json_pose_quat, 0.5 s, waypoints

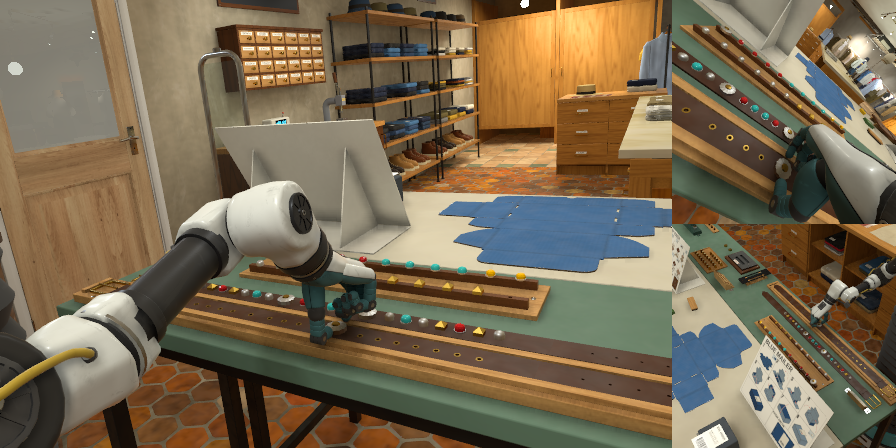R 409 -355 20, 5 -2 -100, 100 -3 5, 19, tips 16 23 106, 17 70 107, 6 43 73, -10 41 62, -22 40 56. Base. Camera -107 -703 343, 81 52 -27, 52 -85 -10
{"arm": {"position": [0.409, -0.355, 0.020], "rotation": [0.022, 0.717, 0.697, 0.011], "gripper": 0.019, "thumb": [0.016, 0.023, 0.106], "index": [0.017, 0.070, 0.107], "middle": [0.006, 0.043, 0.073], "ring": [-0.010, 0.041, 0.062], "little": [-0.022, 0.040, 0.056]}, "base": [0.000, 0.000, 0.000]}

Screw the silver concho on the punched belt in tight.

{"arm": {"position": [0.410, -0.354, 0.020], "rotation": [0.010, 0.345, 0.938, 0.021], "gripper": 0.018, "thumb": [0.017, 0.024, 0.106], "middle": [0.006, 0.044, 0.074], "ring": [-0.010, 0.041, 0.065], "little": [-0.022, 0.040, 0.059]}}
